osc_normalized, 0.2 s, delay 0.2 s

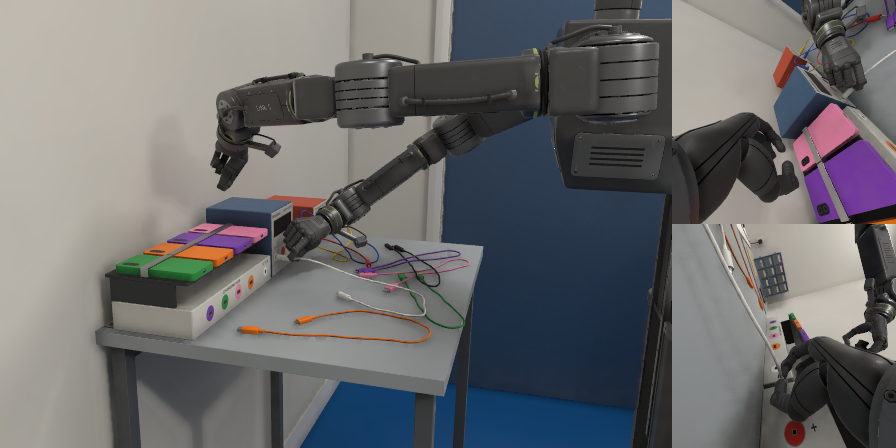R 628 -147 856, 59 35 -73, 1 90 44, 0, tips 16 31 90, 18 45 92, 6 37 53, -9 36 47, -19 35 43. L 714 -28 1021, 41 8 -91, -20 98 0, 6, tips 14 -26 90, 15 -52 91, 5 -36 62, -8 -34 56, -18 -33 50. Base. Camera 176 1079 1255, 26 -93 -24, -96 -28 1

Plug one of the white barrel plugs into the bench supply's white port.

[0.010, 0.008, 0.006, 0.000, 0.000, 0.000, 1.00, 0.000, 0.000, 0.000, 0.000, 0.000, 0.000, 0.000, 0.000, 0.000, 0.000, 0.000, 0.000, 0.000, 0.000, 0.000, -0.002, 0.000, 0.001, 0.000, 0.000, 0.000, 0.84, 0.000, 0.000, 0.000, 0.000, 0.000, 0.000, 0.000, 0.000, 0.000, 0.000, 0.000, 0.000, 0.000, 0.000, 0.000, 0.000, 0.000, 0.000]
